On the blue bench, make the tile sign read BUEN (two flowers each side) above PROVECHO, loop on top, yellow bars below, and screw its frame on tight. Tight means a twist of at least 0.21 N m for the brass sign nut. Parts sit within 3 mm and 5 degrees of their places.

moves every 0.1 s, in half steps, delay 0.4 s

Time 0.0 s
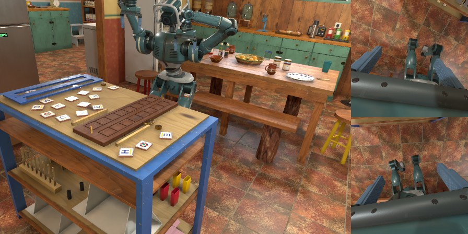C526 R436561676500600500408500540110e416528745 L523586654500600500408500539110e592548676

hold
R500494500 L500494500
R500482500e500482500 L500482500e500482500
R500466500e500464500 L500466500e500464500
R500454500e500456500 L500454500e500456500
R500448500e504458498 L500448500e498456501
R500454500e502460499 L500454500e498458501
R500460500e500460500 L500460500e500460500
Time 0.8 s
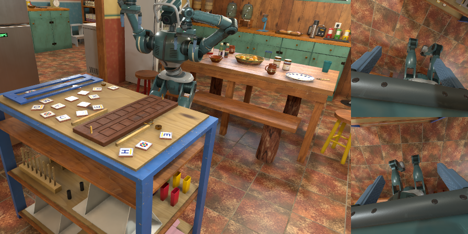C526 R436557676500600500408500540110e416524744 L523582654500600500408500539110e592544676

R500466500e498460501 L500466500e502462499
R500476500e495462503 L500476500e504466498
L500490500
hold
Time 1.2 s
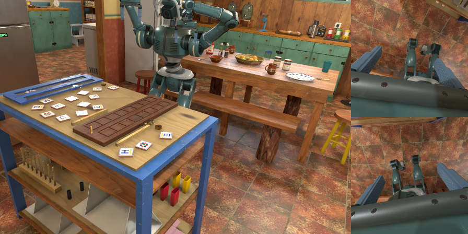C526 R436547676500600500408500540110e416515744 L523571654500600500408500539110e592535676

hold
hold
hold
B500500501
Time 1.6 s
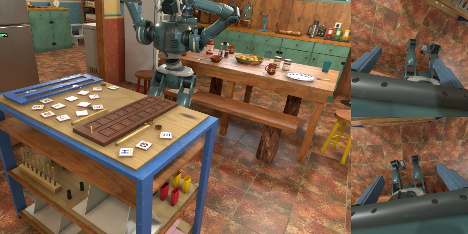C526 R436544676500600500408500540110e416510745 L523568654500600500408500539110e592531675

B502499506
B506497514
B509495522
R499500498 B512493531
B515492539
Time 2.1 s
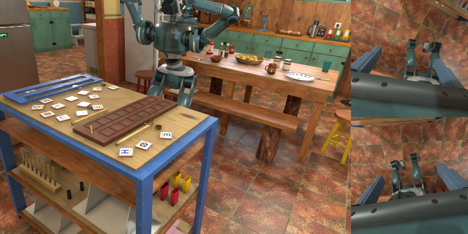C526 R437544675500600500408500538110e416510744 L524568654500600500407500537110e592531676

B519491546
B522489553
B524488560
B525487565
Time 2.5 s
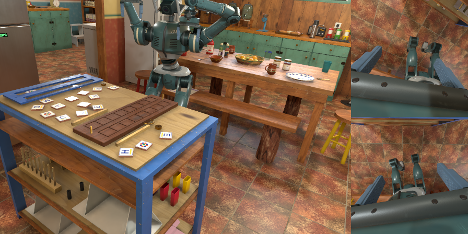C526 R439544666500600500405500531110e412510732 L528568652500600500404500529110e595531681

B528487570
B530486574
B531485577
B532485579
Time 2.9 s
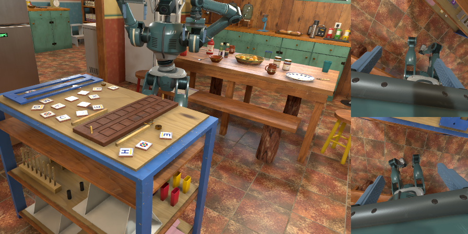C526 R448544648500600500401500513110e410510708 L537568650500600500401500512110e598531690

B532485580
B532485580
B532485580
B532485578
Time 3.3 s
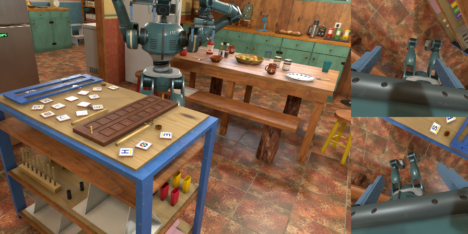C526 R467544625500600500401500486110e413510677 L552568651500600499401500485110e600531704

B530485575
B528486572
B527487569
B526488563
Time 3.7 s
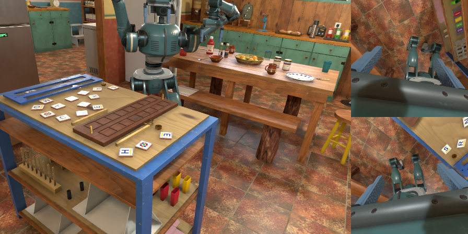C526 R486544610500600501406500465110e424510646 L564568654500600499407500464110e599531718

B523488557
B520490551
B517491544
B514493536
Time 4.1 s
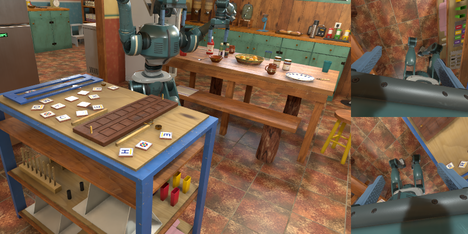C526 R507544600500600500416500446110e439510622 L574568660500600499416500445110e595531730

B511494528
B508496520
B504497511
hold
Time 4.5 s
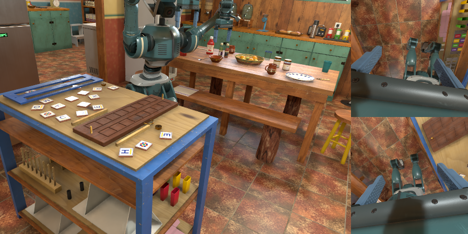C526 R522544596500600500424500435110e451510609 L580568665500600499425500434110e591531737

hold
hold
hold
hold
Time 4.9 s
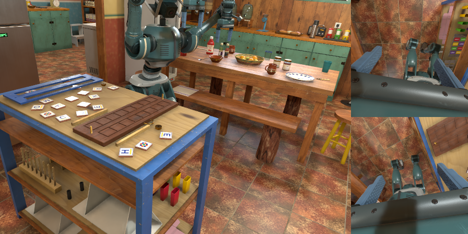C526 R526544596500600500427500432110e455510605 L581568666500600500427500431110e589531738

R499500498
R500500491501504497500
R501498479504510494500e494512478
R501498466506516490500e492520464
R499500452510522489500e487528455
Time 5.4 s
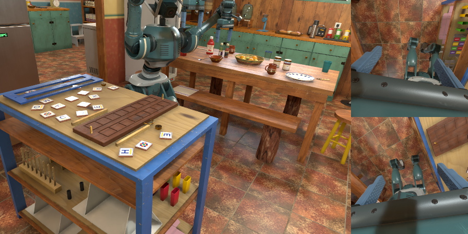C526 R526544596500600500427500432110e455510605 L581568666500600500427500431110e589531738

R496500437513530485500e483534446
R491504422516536483500e478544440
R485510405518544482500e471554436
R476518390520554482500e466564434
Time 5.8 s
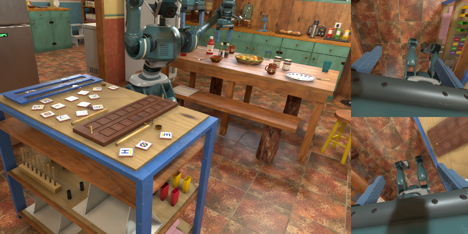C526 R526543588507600505419508442110e453514598 L581568666500600499427500431110e589531738

R462526374524562482500e458574436
R442540361528570484500e451582439
R423556353531578487500e442586448
R398572349532584489500e433594457
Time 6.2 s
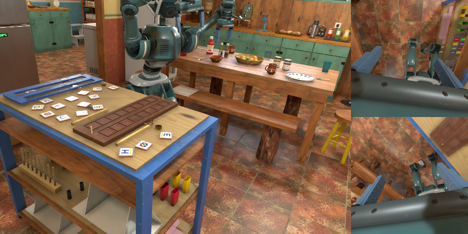C526 R523546568523596513407526474110e447526584 L581568666500600499427500431110e589531738

R373588352534590492500e427594469
R349602362539594497500e423590484
R325606376535594503500e424582499
R307598393520588515500e432566506
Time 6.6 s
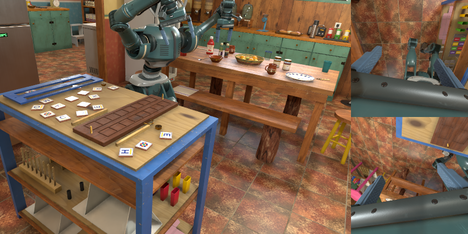C526 R501560532544589515417534545110e434545573 L581568666500600499427500431110e589531738

R295588417511580523500e436552515
R288580442510576526500e439540521
R282574467513574527500e445536524
R288566493514570529500e450532522
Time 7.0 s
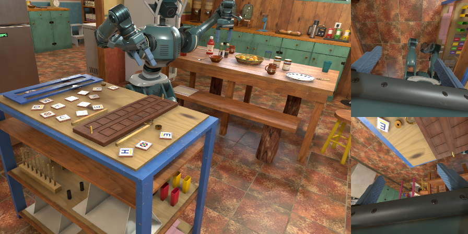C526 R467580509547588504460517590110e418563571 L581568666500600500427500431110e589531738

R302558513516564528500
R322548530514558524500
R344538540513552523500
R366528545512544521500
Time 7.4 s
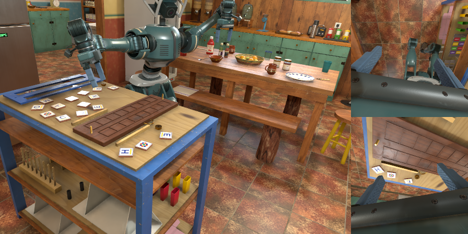C526 R419597502527596492514505599110e406571576 L581568666500600500427500431110e589531738

R394520542510536517500
R418512537509528514500
R444508527507518510500
R471504514503508505500
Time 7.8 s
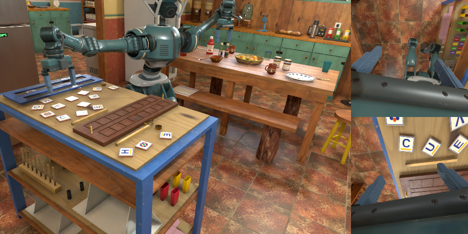C526 R384606511508600495552500585110e397574582 L581568666500600499427500431110e589531738

R491500504501502502500
hold
R502500499500500500500
hold
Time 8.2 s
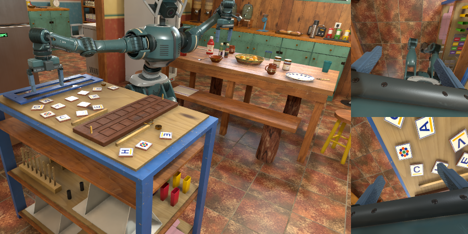C526 R370608517500600500565500576110e394575585 L581568666500600500427500431110e589531738

R500502500500500500460
R500506500500500500460
R497514499500500500460
R493534499
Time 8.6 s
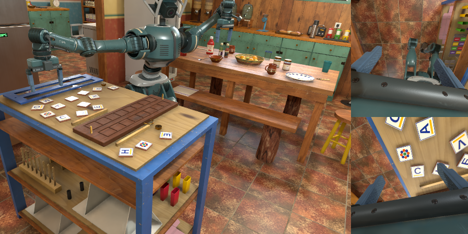C526 R370608517500600500565500576110e394575585 L581568666500600500427500431110e589531738

R488554499
R485564496
R485566496
R489562496
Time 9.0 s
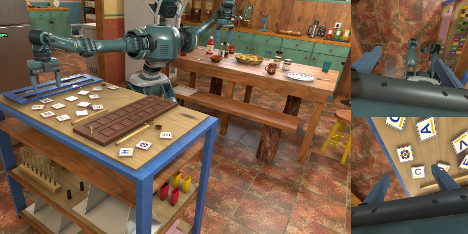C526 R369612517500600500565500576079e393576586 L581568666500600500427500431110e589531738

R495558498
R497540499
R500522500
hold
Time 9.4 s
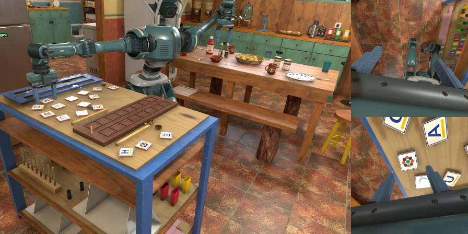C526 R366626517500600500565500576066e393577586 L581568666500600500427500431110e589531738

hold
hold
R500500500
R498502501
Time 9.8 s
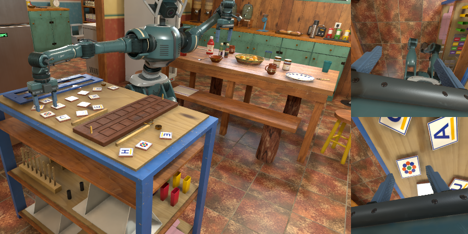C526 R366632517500600500565500576066e392578587 L581568666500600500427500431110e589531738

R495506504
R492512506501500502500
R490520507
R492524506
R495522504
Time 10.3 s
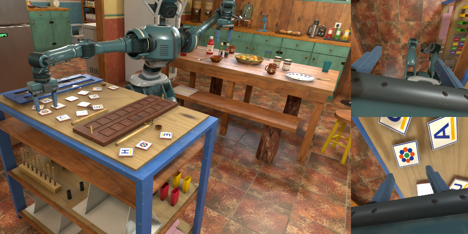C526 R366633517500600500565500576066e392578587 L581568666500600500427500431110e589531738

R499518503
R500512500
R500506500500500500474
hold
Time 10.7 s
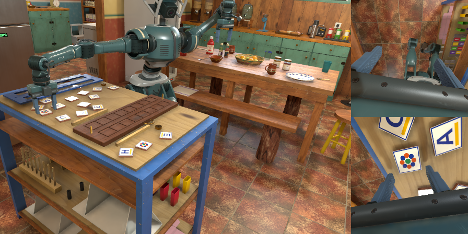C526 R364637518499600500565500576066e391578588 L581568666500600500427500431110e589531738

hold
hold
hold
hold
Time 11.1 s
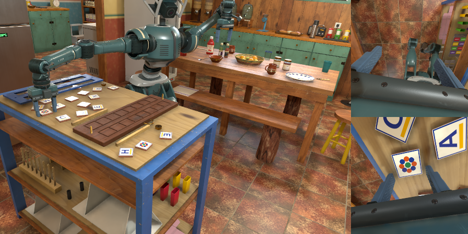C526 R364639518499600500565500576057e391579588 L581568666500600500427500431110e589531738

R500494500
R500486500
R507468501500496500500
R518444505500492500500
R541434511500484500500
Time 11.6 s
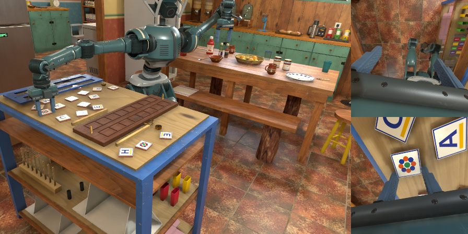C526 R364639518499600500565500576049e391578588 L581568666500600500427500431110e589531738

R569442520500472500500e467502538
R596460525500462500500e469506537
R614482529502456499500e478506528
R624496531502452499500e486504518
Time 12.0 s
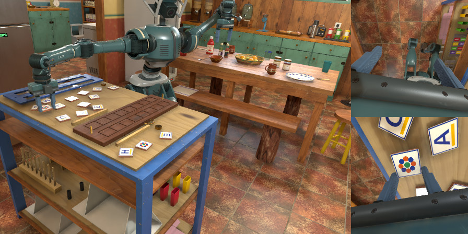C526 R369628519499600500560501580049e388578592 L581568666500600500427500431110e589531738

R627502532502450499500e495502507
R627502532502450499500e501500497
R625502533502450499500e507500488
R625502533502450499500e514498478
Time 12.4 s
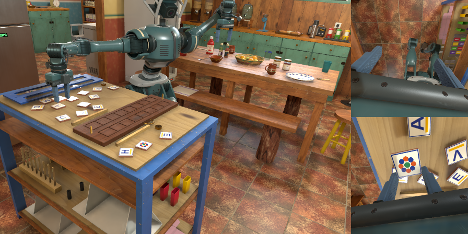C526 R392623525499600499531501595049e383579599 L581568666500600500427500431110e589531738

R627502532502450499500e521496470
R628502531502450499500e530496461
R627502532502450499500
R624502531502450499500
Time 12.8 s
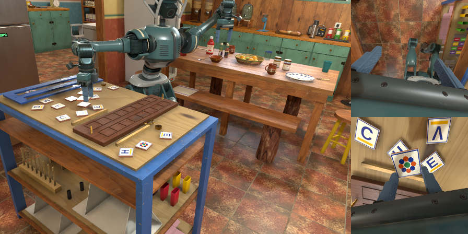C526 R416623531499600499499501600049e384579596 L581568666500600500427500431110e589531738

R624500531502452499500
R624500531502452499500
R625500533500450500500e570490446 Le500498500
R617502530500454500500e572486452
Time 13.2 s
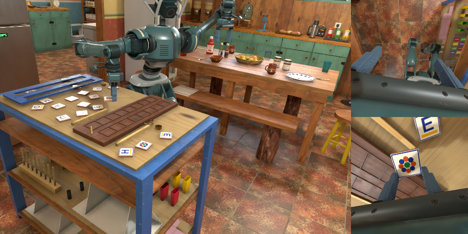C526 R444623537499600499461500592049e392578587 L581568666500600500427500431110e589531738

R603502526499460498500
R581514521501468497500
R553528512502478499500
R525532506500490500500
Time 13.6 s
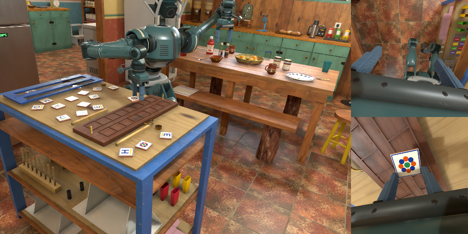C526 R471623544499600500430500571049e407576575 L581568666500600500427500431110e589531738

R508524503
R501514502
hold
hold
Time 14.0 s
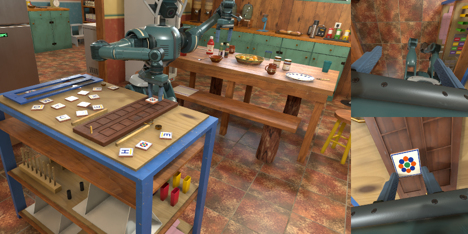C526 R487627548499600500416499555049e416577570 L581568666500600500427500431110e589531738

hold
R507502505500498500500
R517504512500496500500
R518504514
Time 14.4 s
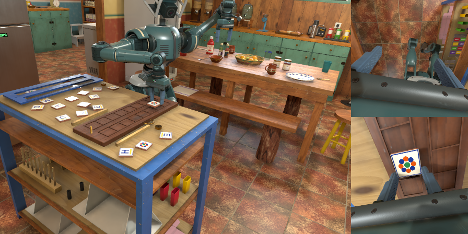C526 R487630548500600500416500555049e416577570 L581568666500600500427500431110e589531738

R513504509500498500500
R507502505
hold
hold
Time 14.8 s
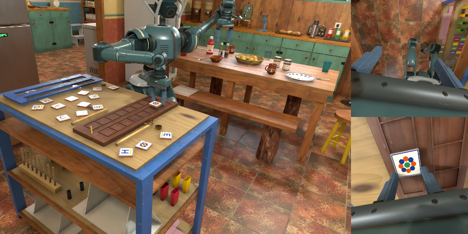C526 R490631550500600500415500553049e418577570 L581568666500600500427500431110e589531738

hold
R500500500
R501502502
R501506502
R500510500
R500510500
R500510500
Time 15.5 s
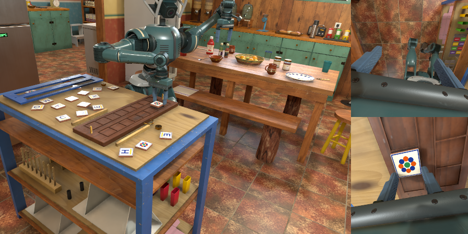C526 R491631551500600500415500553049e419577569 L581568666500600500427500431110e589531738

R500508500
R500504500
hold
hold
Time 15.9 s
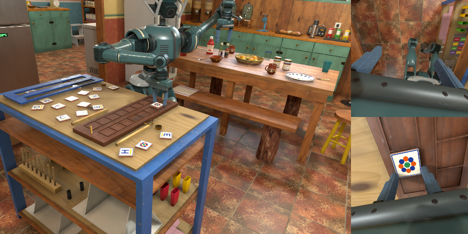C526 R491633551500600500415500553049e419578569 L581568666500600500427500431110e589531738

R500500500500500500511
hold
hold
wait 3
R500496500
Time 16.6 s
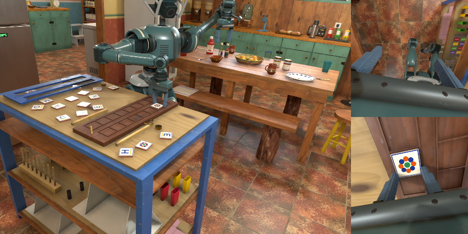C526 R491634551500600500415500553049e419578569 L581568666500600500427500431110e589531738

R500486500
R495470503500504500500
R483450506500510500500
R460448510500524500506
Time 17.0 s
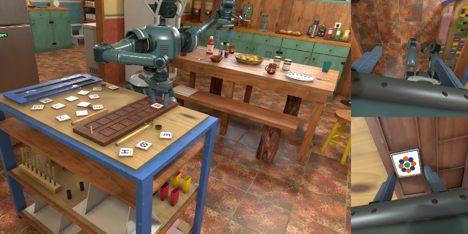C526 R491633551500600500415500553060e419578569 L581568666500600500427500431110e589531738

R431466518500542500500
R408482525500558500500
R392494530500568500500
R385500533502572499500
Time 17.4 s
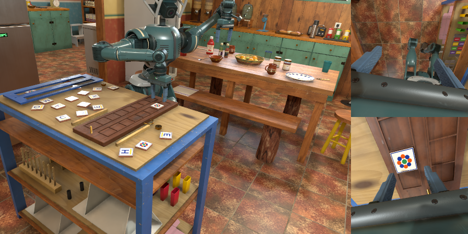C526 R487625552500600500421500561065e415576571 L581568666500600500427500431110e589531738

R383502534503574501500
R382502532503574501500
R382500532501574502500e424514605
R382500532500572500500e436520611
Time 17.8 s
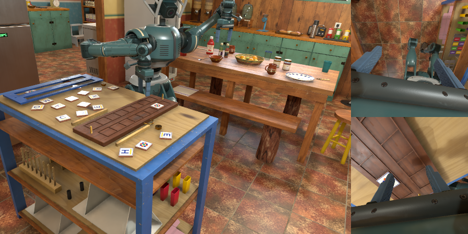C526 R464622559500600499459501591066e394577585 L581568666500600500427500431110e589531738

R384502531502572499500
R383502534503574501500e455494619
R383500534501574502500
R390504531501570502500
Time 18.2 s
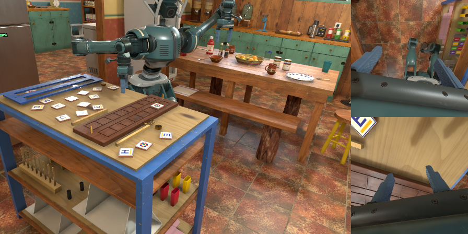C526 R438622566500600499514500599066e377581608 L581568666500600500427500431110e589531738

R401512525500562500500
R423526519500548500500e496508571
R449540514501530502500e499510545
R474540506501514502500e501506520
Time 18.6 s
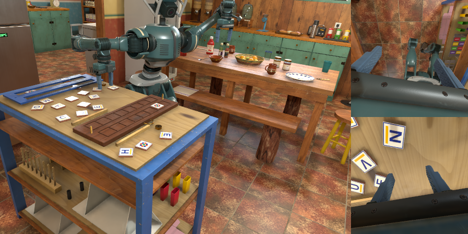C526 R413623574500600500565500576066e370580634 L581568666500600500427500431110e589530738

R492528502500506500500e500502509
R500516500e501506502
hold
hold
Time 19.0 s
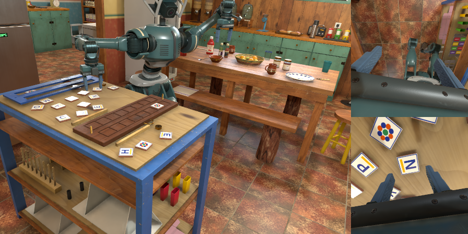C526 R401630577500600500582500557066e370581645 L581568666500600499427500431110e589531738

hold
R500498500
hold
R500502500
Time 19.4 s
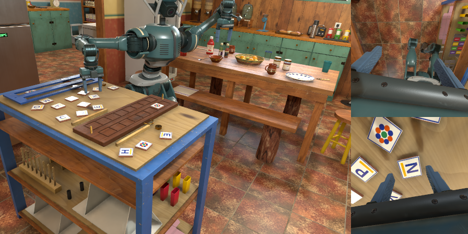C526 R401632577500600500583500556066e370582645 L581568666500600500427500431110e589530738

R500510500
R502518499501500502500
R502526499
R502528499
R502522499498500501500
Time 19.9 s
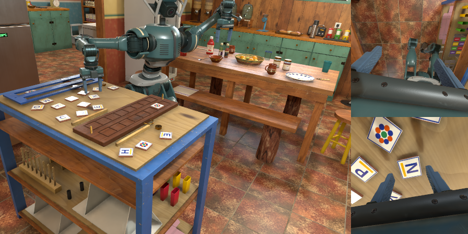C526 R401633577500600500583500556066e370582645 L581568666500600500427500431110e589530738

R502512499498500501474
R500506500
hold
hold
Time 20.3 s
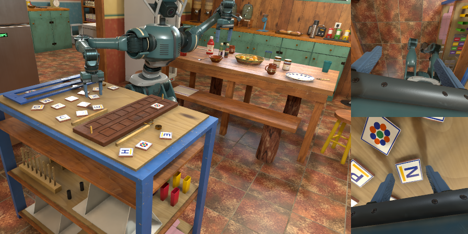C526 R401638577499600500583501556066e370582644 L581568666500600500427500431110e589530738

hold
hold
R500498500
R500490500
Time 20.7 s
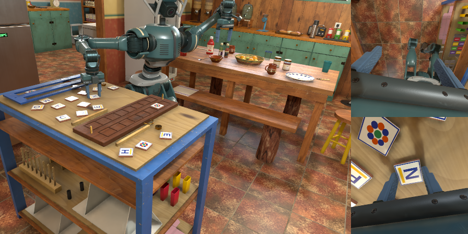C526 R401639577499600500583501556049e370582644 L581568666500600500427500431110e589530738

R502476499
R507454492500504500500e498496487
R516436479500510500500e500496467
R535436457502520499500e501492433
R552448433502530499500e508484401
R566472415500538500500e521488381
